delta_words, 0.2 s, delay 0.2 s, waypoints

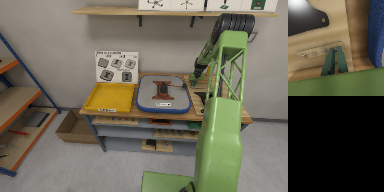R 464 711 876, 0 100 0, -100 0 6, 10. Base. Camera 1534, 0 69 72, 100 0 0

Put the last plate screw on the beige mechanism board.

R right 1 down 4 tipaway 0 close 10 B500499500
